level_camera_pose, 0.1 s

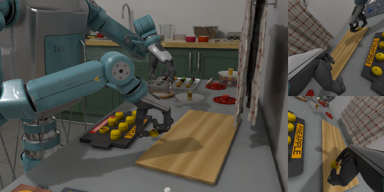R 26 294 641, 0 100 0, 90 0 43, 14, tips 17 25 106, 17 65 108, 7 43 71. L 63 211 934, 0 100 0, -70 0 71, 31, tips 16 -15 108, 16 -79 108, 6 -43 74. Base. Camera 346, 0 27 96, 100 1 0
R506573410500600500590500543014t500500500i500500500m500500500 L516553483500600500430500571031t500500500i500500500m500500500 B500500500

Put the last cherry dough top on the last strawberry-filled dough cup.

R497573418500600500587500549013i500499500 L517553484500600500429500570031t500501501
